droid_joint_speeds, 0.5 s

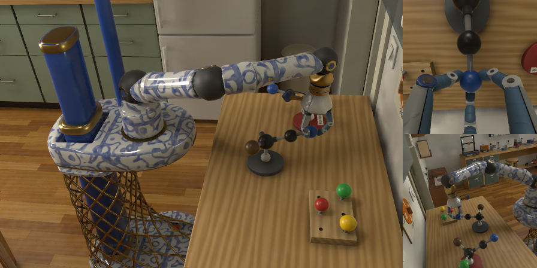R joints -144 -69 -101 65 -64 93 -30, 622 -33 153, -7 1 -100, 54 84 -3, 30, tips 0 -21 145, 20 14 146, -20 13 145. Torso joints 538. Base. Camera 532 -1167 1001, -18 78 -60, 98 17 -7

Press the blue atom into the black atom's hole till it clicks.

[0.03, 0.01, 0.01, 0.04, 0.00, -0.01, 0.01, 0.75, 0.000, -0.074, 0.042, 0.090, 0.055, 0.074, -0.085, 0.050, 0.066, 0.000, 0.001, 0.000, 0.000]
